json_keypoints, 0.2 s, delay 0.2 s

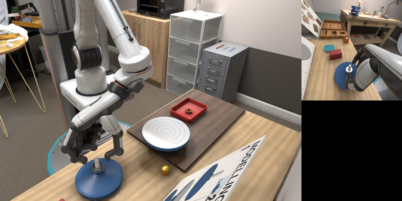R 579 -262 824, 36 -21 -91, -50 -86 0, 25, tips 24 34 155, 24 99 157, 9 62 104, -14 59 90, -31 55 82. Camera 961 -417 1273, -62 57 -54, 67 74 1
{"arm": {"points": [536.5, -237.1, 933.5, 590.6, -242.7, 824.2, 568.1, -281.5, 824.2], "thumb": [23.7, 34.2, 154.6], "index": [23.5, 99.3, 156.5], "middle": [9.0, 61.6, 104.3], "ring": [-14.2, 58.9, 90.2], "little": [-30.6, 55.0, 81.6]}}

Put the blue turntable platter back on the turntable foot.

{"arm": {"points": [522.2, -228.8, 967.8, 576.4, -234.0, 858.5, 553.4, -273.5, 858.5], "thumb": [23.5, 33.8, 154.6], "index": [23.3, 99.5, 156.5], "middle": [9.0, 61.6, 104.4], "ring": [-14.1, 57.6, 93.4], "little": [-29.4, 55.0, 83.8]}}
